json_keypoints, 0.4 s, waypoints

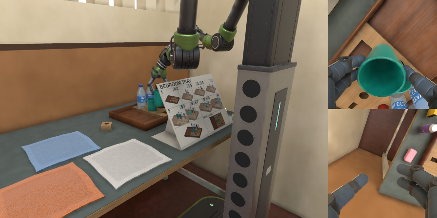R 611 -473 278, -1 0 -100, -49 87 1, 43, tips 0 -30 145, 12 30 147, -12 29 147. L 462 20 155, 0 1 -100, 74 67 1, 54, tips 0 36 145, 12 -33 146, -12 -36 146. Base. Camera -427 836 448, 69 -66 -31, -69 -72 0
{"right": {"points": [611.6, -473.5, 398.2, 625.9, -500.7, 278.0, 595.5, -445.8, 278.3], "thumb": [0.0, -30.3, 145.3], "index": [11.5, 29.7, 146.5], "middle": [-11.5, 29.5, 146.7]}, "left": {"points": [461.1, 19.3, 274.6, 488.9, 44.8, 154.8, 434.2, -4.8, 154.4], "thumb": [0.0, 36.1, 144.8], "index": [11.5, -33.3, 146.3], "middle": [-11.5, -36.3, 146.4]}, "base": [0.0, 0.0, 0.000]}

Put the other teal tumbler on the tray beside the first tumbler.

{"right": {"points": [611.5, -473.7, 398.1, 625.8, -500.7, 277.9, 595.4, -446.0, 278.3], "index": [11.5, 30.3, 146.5], "middle": [-11.5, 29.2, 146.7]}, "left": {"points": [495.4, -61.7, 267.5, 518.3, -42.1, 147.7, 473.2, -79.9, 147.3], "thumb": [0.0, 28.5, 143.7], "index": [11.5, -30.3, 146.1], "middle": [-11.5, -29.4, 145.4]}}
